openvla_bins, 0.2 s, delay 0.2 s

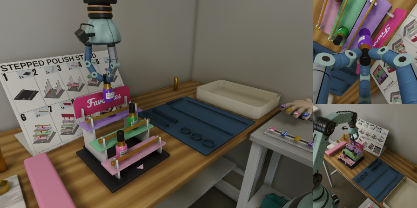R -140 -78 549, -1 92 40, -71 -29 64, 12, tips 0 -14 146, 12 8 146, -12 7 145. Base. Camera 393, 1 -92 -40

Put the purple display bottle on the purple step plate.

129 142 135 126 125 127 0 128 128 128 128 128 128 128 128 128 128 128 128
